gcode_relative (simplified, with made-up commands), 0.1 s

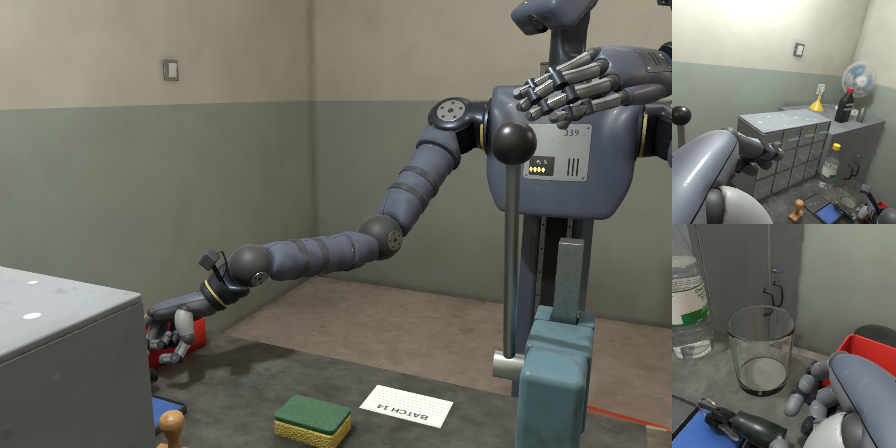R 726 -541 47, 58 -2 -82, 9 -99 9, 10, tips 17 29 107, 17 66 108, 7 43 69, -10 41 63, -22 39 58. L 607 22 451, -11 -81 -57, -90 33 -29, 96, tips 15 12 123, 21 -106 124, 4 -106 125, -13 -107 122, -28 -104 102. Camera 1345 93 473, -88 -43 -23, -44 90 -1

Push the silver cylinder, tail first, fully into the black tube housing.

T1 G91 G1 X6.3 Y-1.2 Z-0.3 A-0.8 B-0.4 C-0.5 S22.4
T1 M100 (middle) 0.8 0.0 3.8
T1 M100 (ring) 0.0 0.0 1.2
